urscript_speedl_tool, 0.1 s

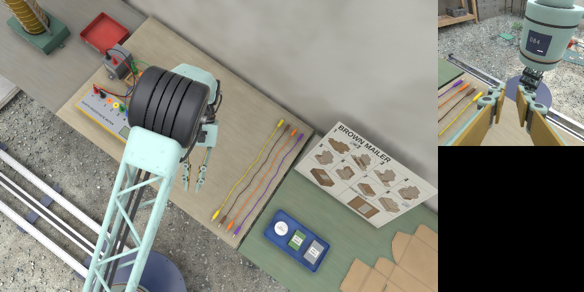R 10 1128 162, -10 57 -82, -99 3 14, 24. Camera 1282, 9 96 26, 100 -9 0

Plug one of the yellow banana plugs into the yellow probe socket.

speedl(in_tool([-0.002, -0.194, 0.085, -0.72, 0.01, 0.45]), a=5)
rq_move(220)
